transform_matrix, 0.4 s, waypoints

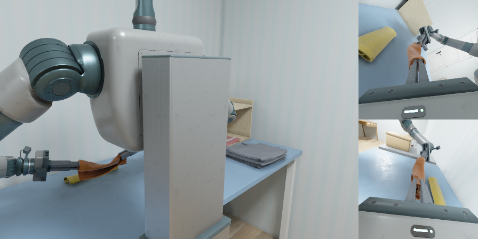R 477 -176 129, 10 95 -31, 99 -5 14, 13. L 499 29 130, -26 -95 -18, -43 -5 90, 5. Base. Camera -522 438 563, 69 -69 -22, -71 -71 1
right matrix: -0.120 0.988 0.096 0.477 0.322 -0.053 0.945 -0.176 0.939 0.144 -0.311 0.129; gripper: 0.013
left matrix: 0.866 -0.426 -0.263 0.499 -0.312 -0.049 -0.949 0.029 0.391 0.903 -0.176 0.130; gripper: 0.005
base: 0.000 0.000 0.000

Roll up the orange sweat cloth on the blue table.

right matrix: -0.098 0.992 0.073 0.466 0.316 -0.039 0.948 -0.170 0.944 0.116 -0.310 0.159; gripper: 0.009
left matrix: 0.949 -0.117 -0.293 0.487 -0.295 -0.004 -0.955 0.036 0.111 0.993 -0.038 0.161
base: 0.000 0.001 0.000
